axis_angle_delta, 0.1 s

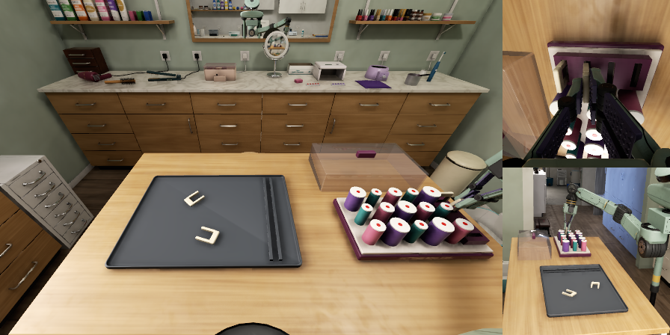R 583 -535 100, 17 14 -98, -99 0 -17, 7. Base. Camera 242 1 473, 78 1 -63, 1 -100 0

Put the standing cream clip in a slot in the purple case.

position: -0.2 -0.2 -0.2; rotation: -0.01 1.00 0.00 0.5; gripper: 0.0
base: 0.0 0.0 0.0
